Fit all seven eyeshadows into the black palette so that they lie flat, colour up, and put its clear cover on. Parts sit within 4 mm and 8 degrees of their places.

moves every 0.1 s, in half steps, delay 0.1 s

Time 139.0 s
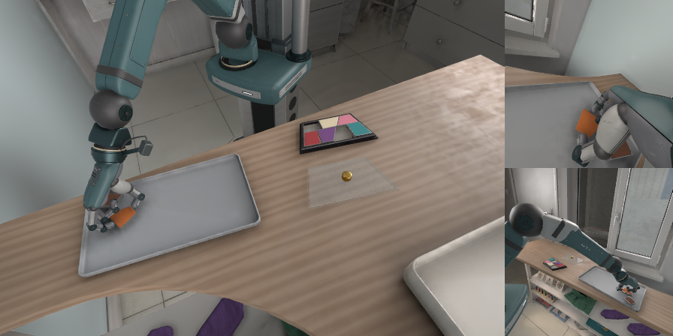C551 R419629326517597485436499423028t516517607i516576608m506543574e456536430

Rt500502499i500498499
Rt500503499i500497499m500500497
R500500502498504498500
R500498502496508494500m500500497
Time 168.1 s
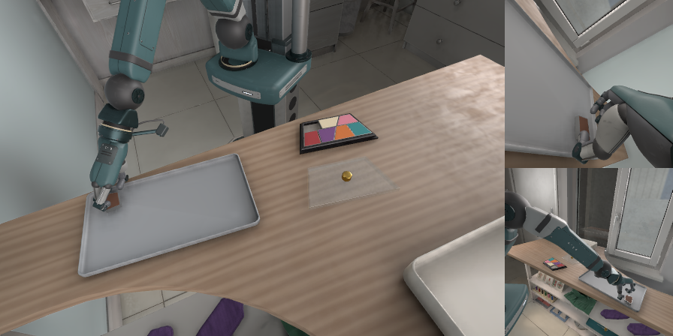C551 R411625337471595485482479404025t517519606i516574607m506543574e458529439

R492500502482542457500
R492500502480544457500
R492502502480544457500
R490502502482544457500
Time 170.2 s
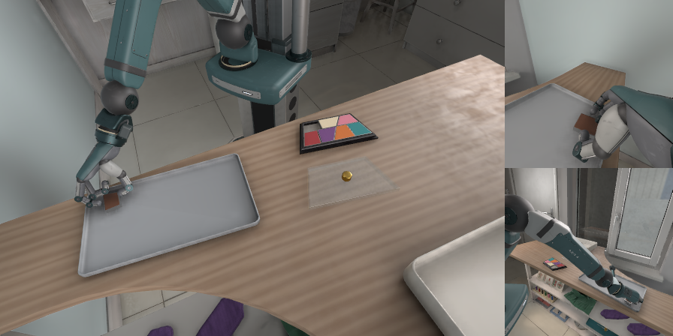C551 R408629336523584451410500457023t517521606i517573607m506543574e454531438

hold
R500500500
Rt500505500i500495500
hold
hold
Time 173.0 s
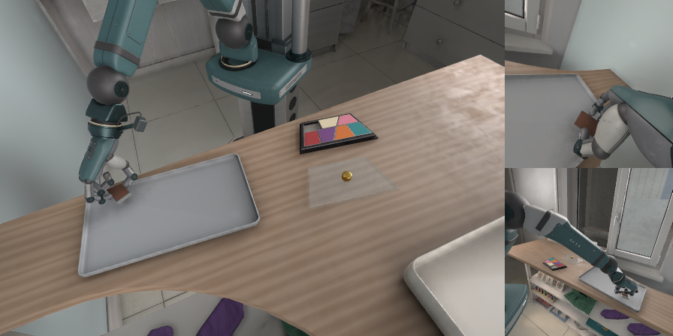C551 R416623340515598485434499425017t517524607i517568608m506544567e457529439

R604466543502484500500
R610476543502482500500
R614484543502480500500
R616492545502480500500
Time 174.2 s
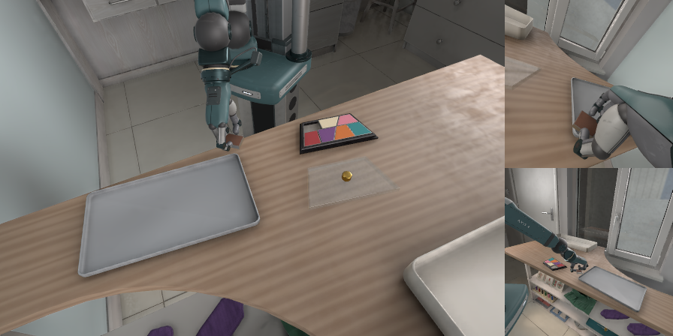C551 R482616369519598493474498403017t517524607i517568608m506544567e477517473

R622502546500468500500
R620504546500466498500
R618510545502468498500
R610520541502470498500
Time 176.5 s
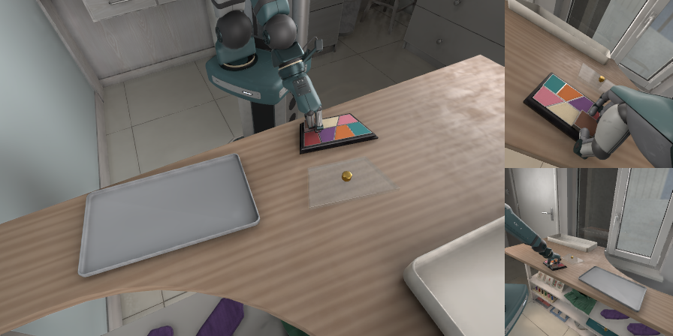C551 R530627388519598504521500402017t517524607i517568608m506544567e480518473

R500506500
R500506500
R500506500
hold
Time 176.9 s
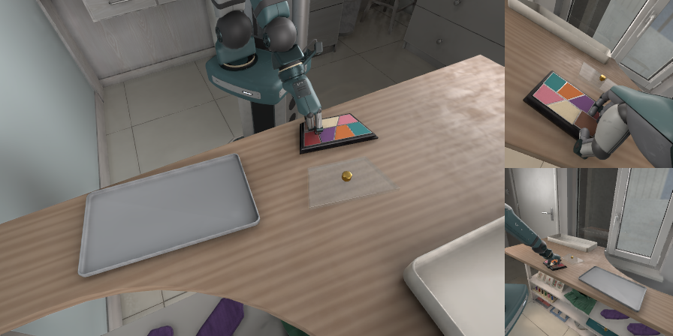C551 R530628388519598504521500402017t517524607i517568608m506544567e480518471

hold
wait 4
Ri500498500
Rt499500500i500499500
Rt500498500i500502500
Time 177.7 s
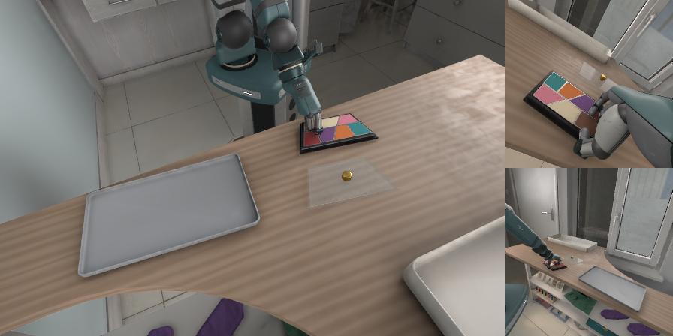C551 R530628388519598504521500402017t517524607i517568608m506544567e480518471

Rt500496501i500504500
Rt500497500m500500501
Rm500500504
Rm500500505
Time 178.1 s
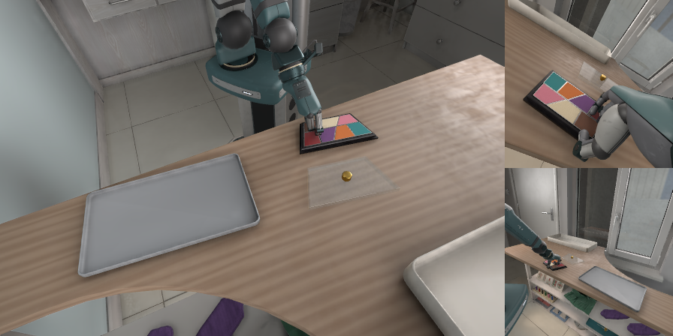C551 R530628388519598504521500402022t517521607i517572608m506544567e480518471

Rm500500505
hold
Rm500500502
hold
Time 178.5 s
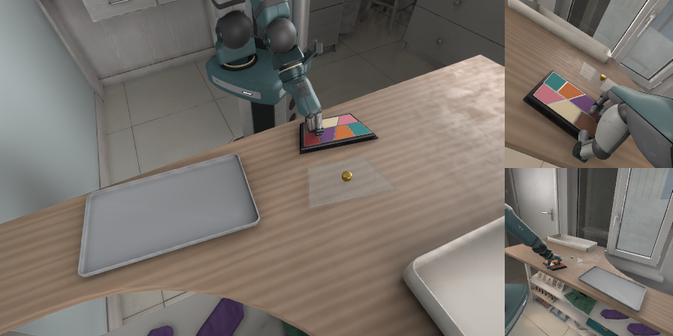C551 R530628388519598504521500402023t517521607i517572608m506543573e480518471

Rm500500501
hold
R502490494t500506500i500495500
R505470486500502498500
R510454464500506496500
R517448437500512492500
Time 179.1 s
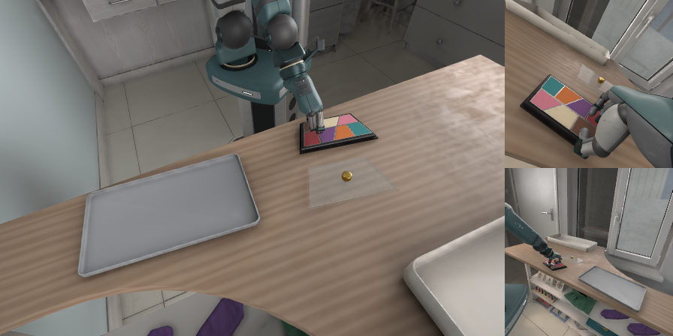C551 R530625386520598504520500402016t517525607i517568608m506543574e480518472

R524458409500516490500t500498499i500498499
R527478391501518488500t500500499i501496499m500500498
R529494387501518488500t500499499i500499499m500501500
R527502391501518488500t500502499i500498499m500500499
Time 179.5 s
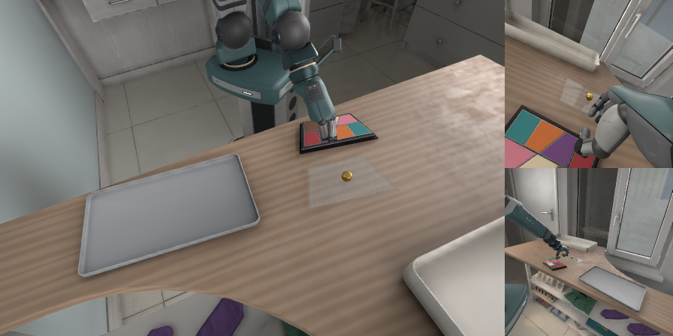C551 R536617367527596502509499400014t517526606i518565607m506543573e484519464

R522508405499516488500t501501500i500502500m500500501
R518516423498512490500m500500501
R515522441498510492500
R510524458
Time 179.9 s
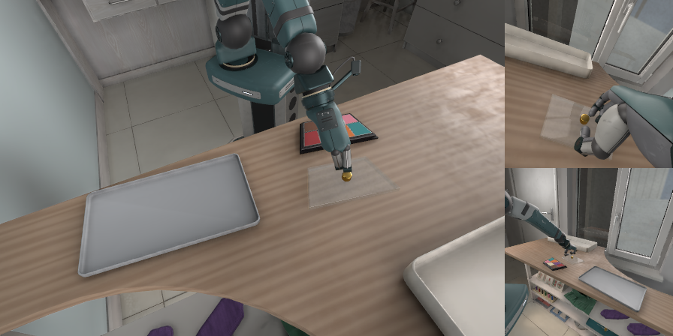C551 R541619349534594499499500400014t518527606i518567607m506544574e490524448

R505518474498504496500
R501508488
hold
R498500502500500500500
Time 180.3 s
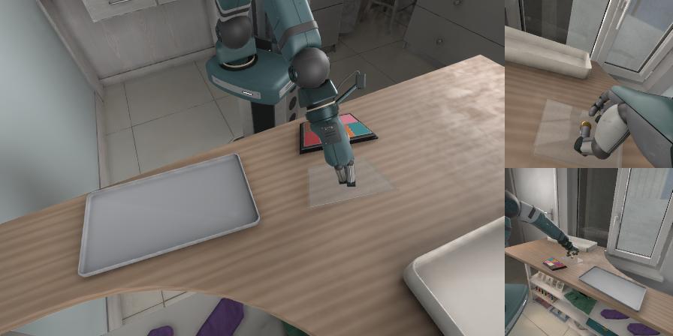C551 R542623344536593498496499400014t518527606i518567607m506544574e492527442

hold
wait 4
R500512500
R500524498
R500528498
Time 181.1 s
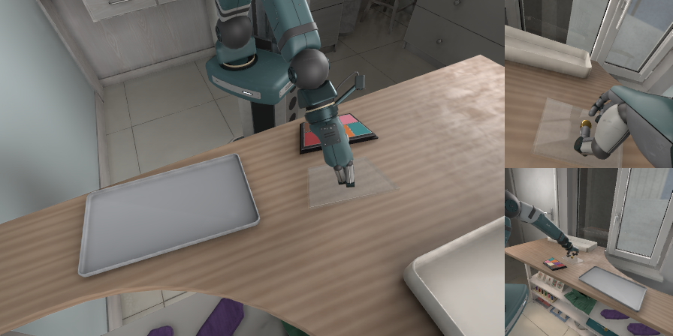C551 R542624344536593498496500400014t518527606i518567607m506544574e492527442

R500522500
hold
hold
hold
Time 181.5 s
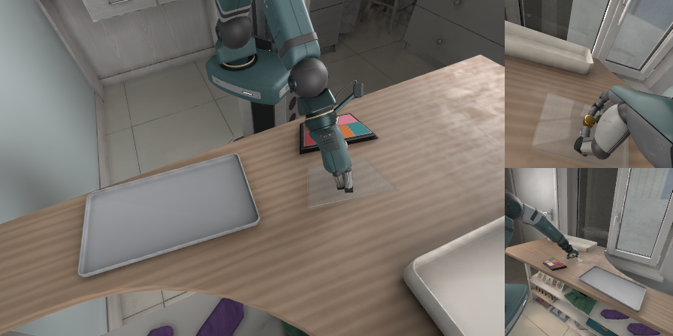C551 R542628344536593498496499400014t518527606i518567607m506544574e493528440

hold
Rt500505501i500496501
R500500500
Rt500504500i500495500
Rt500502500i501495500
Rt499498499i500499499
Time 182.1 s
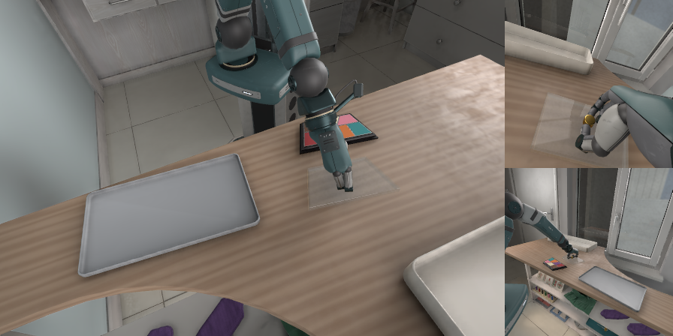C551 R542628344536593498496499400008t518531607i518563608m506544574e493528440

Rt500500498i501497498m500500499
Rt500503497i500496497m500500497
Rt501504498
Rt501504499i501496499m500500497
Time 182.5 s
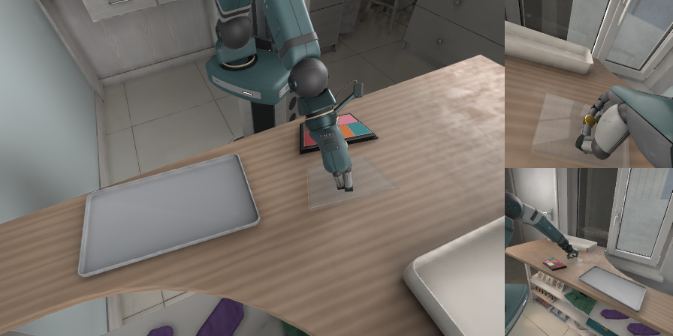C551 R542628344536593498496499400007t518531605i518562607m506544572e493528440

R500498500i501495499m500500497
R500496500500502498500m500500497
R500496500498510490500m500500497
R498498500499518482500
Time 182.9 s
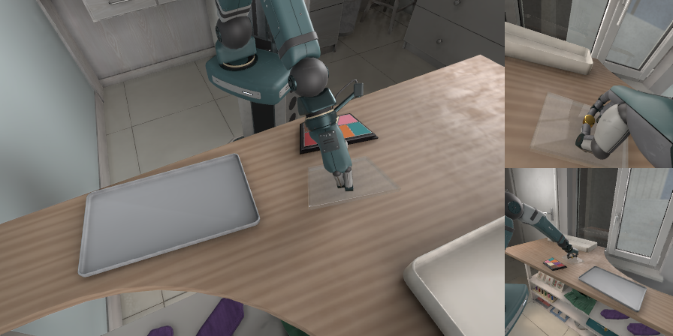C551 R543627344537593498495499400007t518531606i518562608m506544569e493528440

R498500502497520480500m500500497
R498500502497516482500
R500500500499510488500
Rm500500497
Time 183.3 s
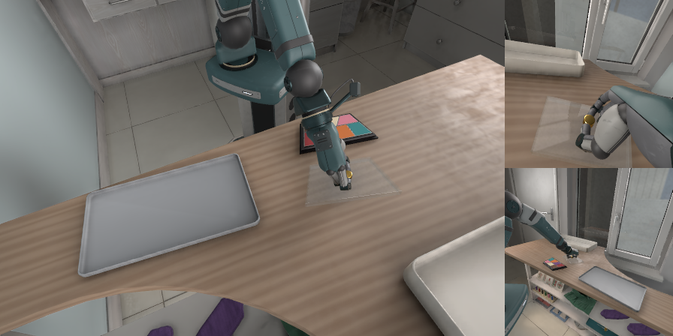C551 R543627344548587491483499402007t518531606i518562608m506544566e493528441

hold
hold
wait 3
R500486502
R500474502
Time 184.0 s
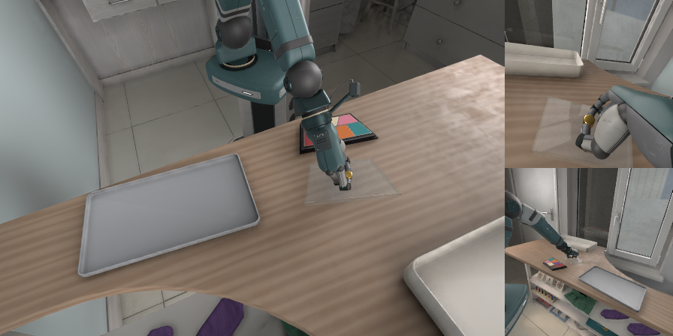C551 R543627344549587490482500402007t518531606i518562608m506544563e493528441

R500466500
R500468502
R499478516
R498488536500498500500
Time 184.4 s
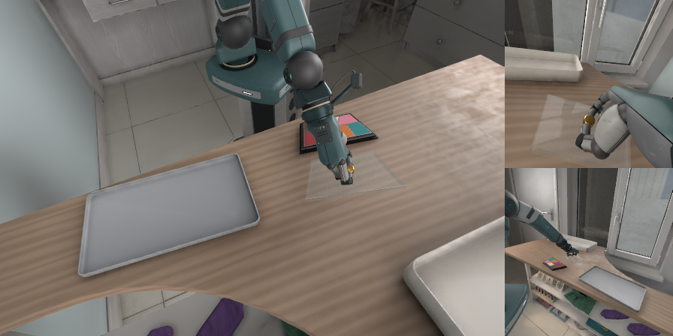C551 R543621344549587490482500402007t518531606i518562608m506544563e491526444

R499494560500494500500
R500496578500492500500
R502498588500492500500
R502500592502492500500
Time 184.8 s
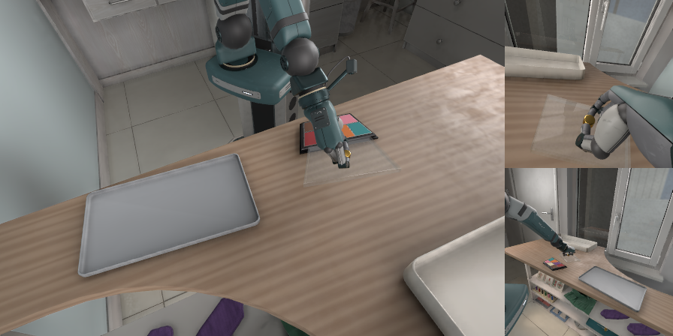C551 R543620355549587492485499401007t518531606i518562608m506544563e489522452

R502502590502490500500
R502502588502490502500
R502502578502490500500
R503502564502492500500
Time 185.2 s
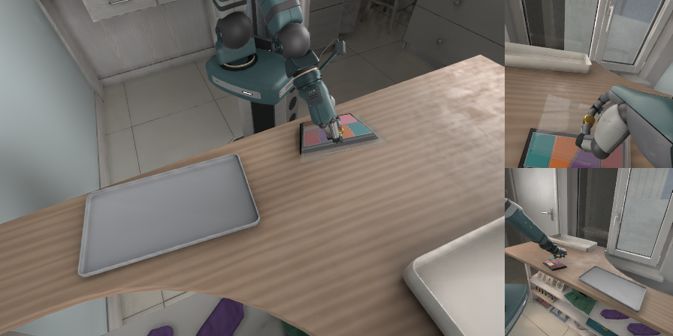C551 R542620373549587495491499400007t518531606i518562608m506544563e484519464

R502508544
R503510528502496500500
R503508514
R502502504
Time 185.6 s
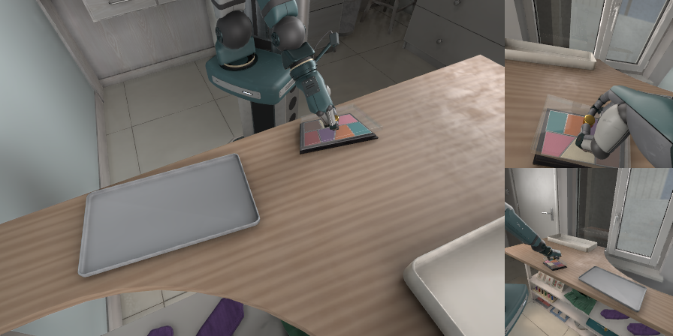C551 R542621383549587497495500400007t518531606i518562608m506544563e482518470

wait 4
R500500500
hold
hold
R500506500
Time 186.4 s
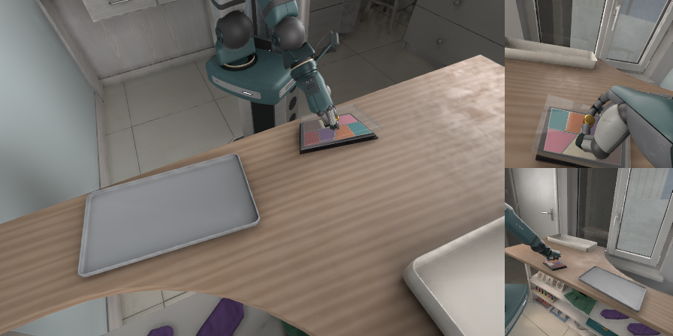C551 R542622384549587498495500400007t518531606i518562608m506544563e482518470

R500512500
R502514500
R500510500
R500508500i501495497m500501500
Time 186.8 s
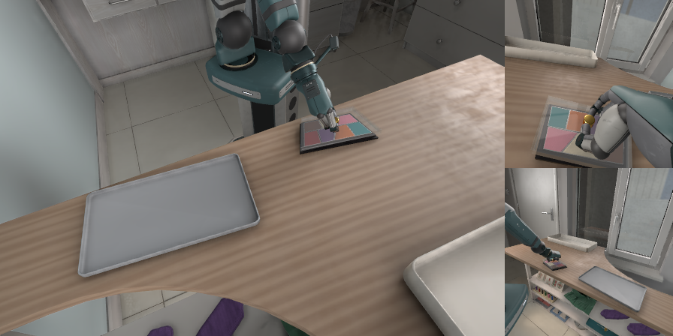C551 R543624384549587498495501400007t518531606i518562608m506544563e483518468

R500508500
R500508500
R500508500
R500508500
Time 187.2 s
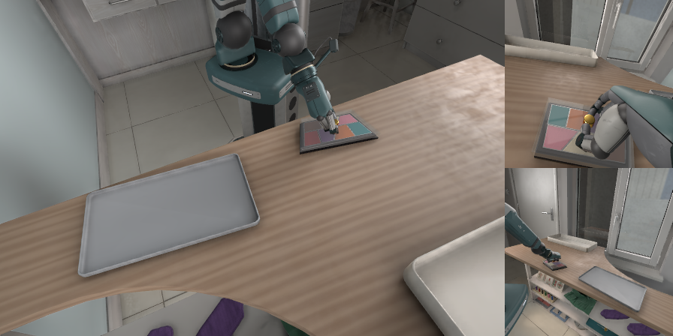C551 R543625384549587498495500400007t518531606i518562608m506545563e483518467

R500508500
R500508500
R500508500
hold
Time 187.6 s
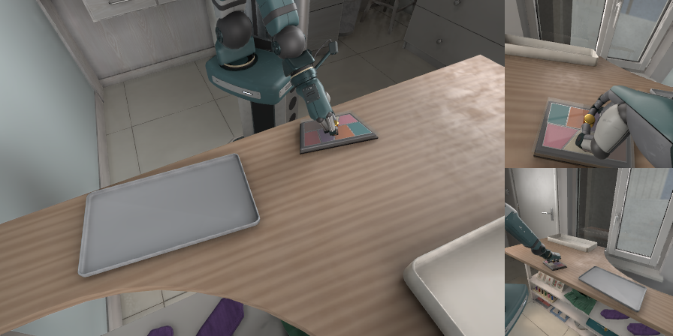C551 R543627384550587498495500400007t519532605i519561607m506545563e484519466

Rt499502500
R500502500
R500498500
R500498500
hold
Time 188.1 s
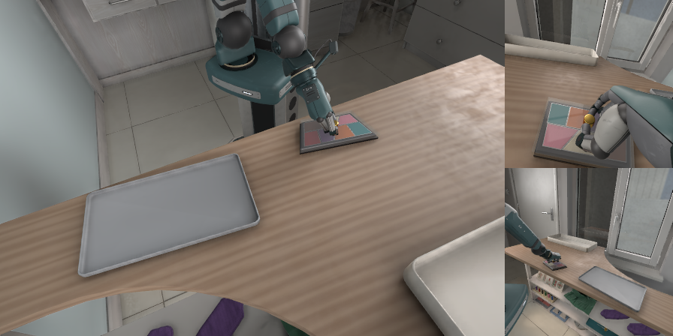C551 R543626384549587498495500400007t518532606i518562607m506545563e484519466

hold
Rt500501500i500497499
Rt501500500i500499500
Rt500498500i500502500
Rt500495501i500504500
Ri500504499
Rt500497500i500503500
Rt499499499i499502500m500499505
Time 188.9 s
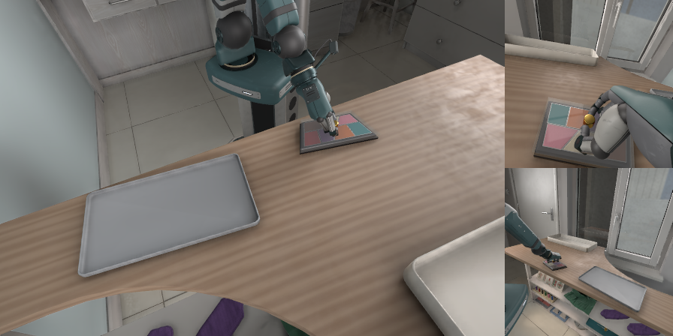C551 R543626384549587498495500400013t518527607i518565607m506545563e484519466

Rm500498507
Rm500499509
hold
Rm500501504
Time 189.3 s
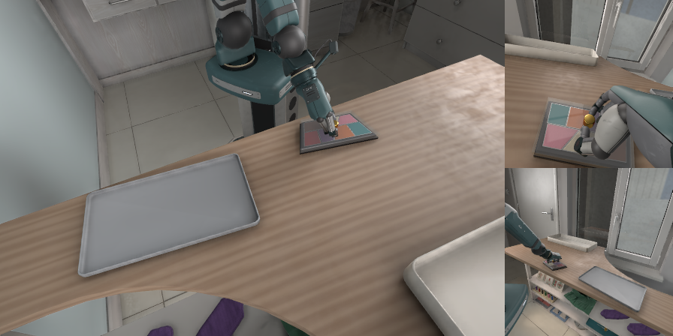C551 R543626383549587498495500400014t518526606i517567607m506543570e484519466

hold
hold
R500478502t499490501i499511500m500500501
R502456504500498500500t498491501
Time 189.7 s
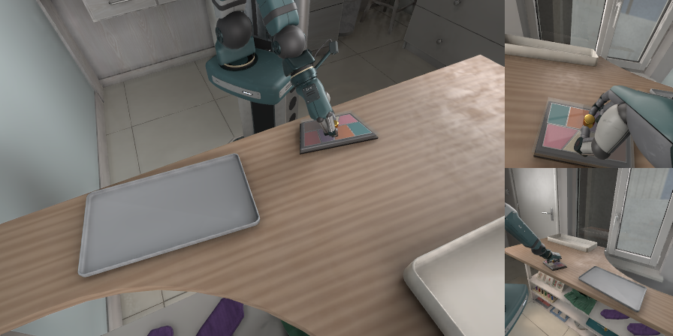C551 R543626384549587498495501400015t517526606i517568607m506544573e484519466

R515440513500494500500t498491501
R529436521500490500500t499496500
R541444530500488500500
R542460534500486500500
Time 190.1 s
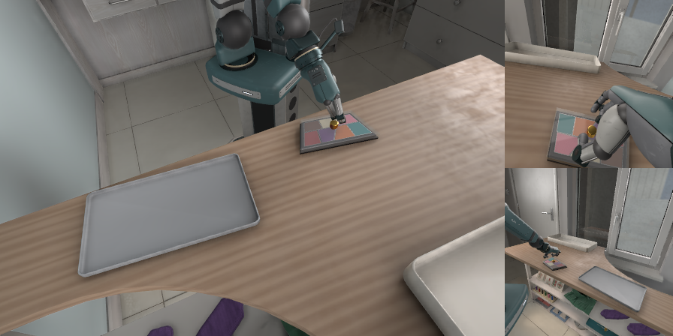C551 R546614386549587500499500400030t516516607i516578607m506544574e480517474

R539474528500488500500
R529482521500492500500
R517490513
R508496506500498500500
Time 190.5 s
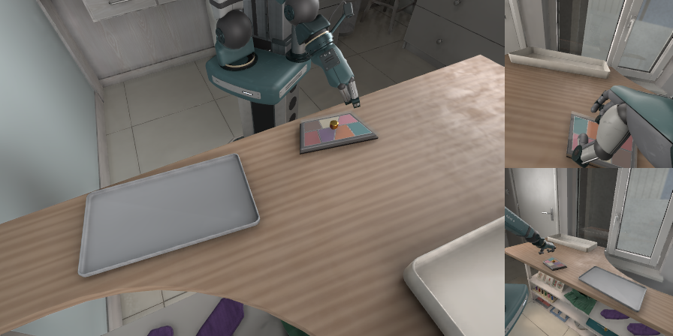C551 R553609392549587503507500400031t516516607i516578607m506544574e477517478

hold
hold
hold
hold
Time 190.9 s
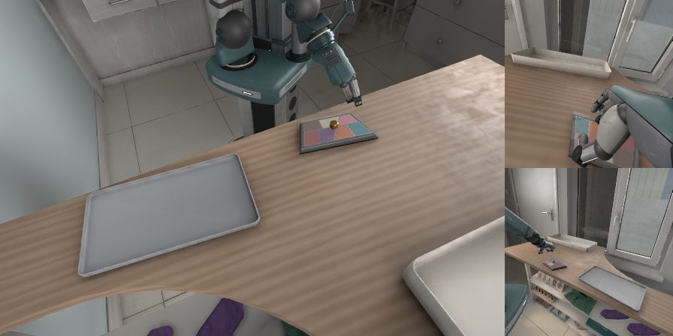C551 R554609392549587504507500400031t516516607i516578607m506544574e477517478

hold
hold
hold
hold
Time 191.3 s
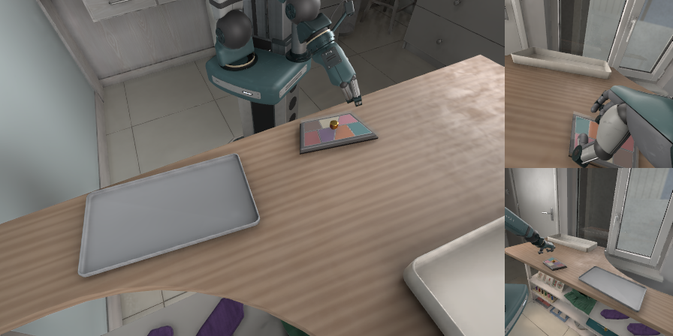C551 R554609392549587504507500400031t516516607i516578607m506544574e477517478

done
